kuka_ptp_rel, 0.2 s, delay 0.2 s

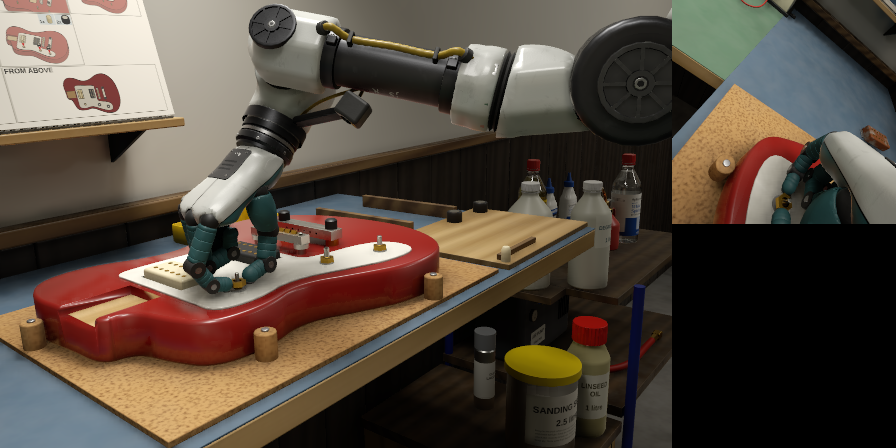R joints 45 2 58 33 -84 -59, 614 -160 52, -1 0 -100, 50 87 -1, 6, tips 17 32 106, 19 61 108, 7 44 65, -10 41 58, -22 41 53. Torso joints 441. Base. Camera 343 369 258, 29 -93 -24, -96 -29 -4

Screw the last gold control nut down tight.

GRIP(1.9)
SET_thumb({thumb_x -3.0, thumb_y 2.5, thumb_z 0.0})
SET_index({index_x 2.3, index_y -1.9, index_z 0.1})
SET_middle({middle_x 0.0, middle_y 0.0, middle_z 1.6})
SET_ring({ring_x 0.0, ring_y 0.5, ring_z 0.9})
